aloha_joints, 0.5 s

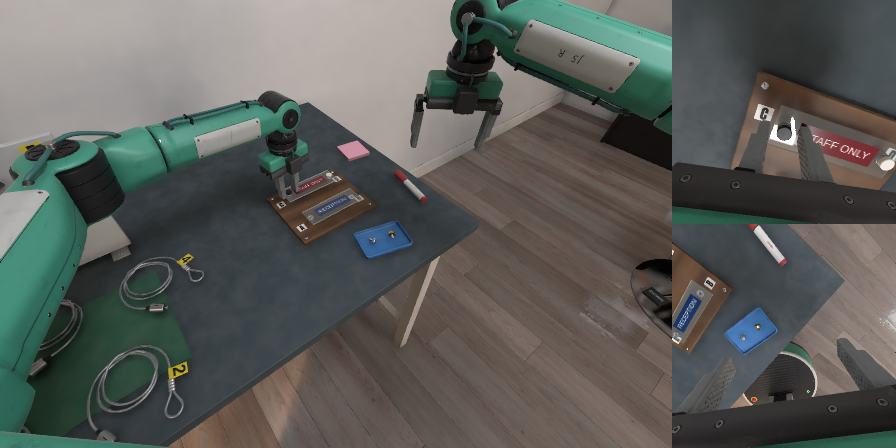R joints 99 30 -88 80 -83 98 -129, 674 -162 1050, 0 0 -100, 0 -100 0, 110. L joints 83 24 -90 63 86 -84 -90, 740 173 851, -1 0 -100, 77 -64 -1, 30. Torso joints 592. Camera 137 6 1382, 68 5 -73, 8 -100 0
[1.442, 0.413, -1.578, 1.102, 1.493, -1.472, -1.574, 0.28, 1.733, 0.525, -1.539, 1.400, -1.454, 1.704, -2.255, 1.00, 0.592]

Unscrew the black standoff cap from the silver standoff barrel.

[1.451, 0.420, -1.591, 1.115, 1.500, -1.461, -2.672, 0.28, 1.736, 0.524, -1.538, 1.399, -1.452, 1.708, -2.256, 1.00, 0.589]
